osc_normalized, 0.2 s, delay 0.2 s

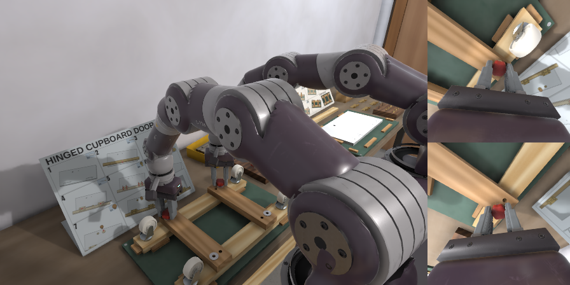R 568 -114 68, -1 0 -100, 71 70 -1, 29. L 570 108 67, -1 0 -100, 89 45 -1, 29. Base. Camera 4 434 636, 65 -60 -47, -69 -72 -3

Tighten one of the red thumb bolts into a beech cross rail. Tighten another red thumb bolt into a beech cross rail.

[0.001, -0.001, -0.002, 0.006, 0.009, -0.695, 0.97, 0.001, 0.003, -0.001, -0.005, -0.001, -0.692, 0.97, 0.000, 0.000, 0.000]
